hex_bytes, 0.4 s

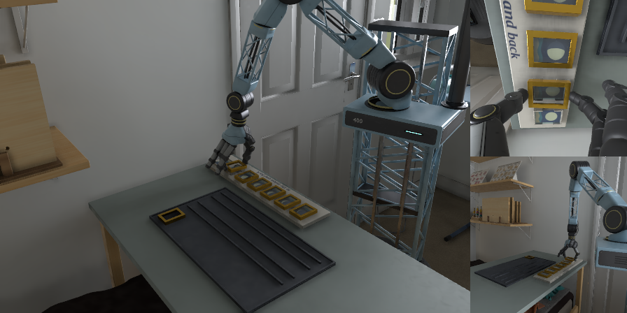R -27 826 1654, -10 99 5, -82 -5 -57, 76, tips 0 -51 176, 30 105 171, 0 49 178, -30 111 168. Base. Camera 882, -1 43 90, 100 3 0

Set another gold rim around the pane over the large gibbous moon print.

7DD8268418328407FF991800800800800800800800800800800800800800800800
